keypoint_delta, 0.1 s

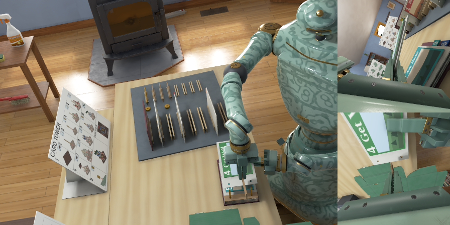R 83 1099 822, -1 98 -21, 100 1 2, 3. L 104 1149 926, -98 1 22, 5 98 18, 6. Base. Camera 1257, -11 67 73, 99 16 0

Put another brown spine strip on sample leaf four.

R500500500505500500496500500 L499504487498493496499506499 B500500500
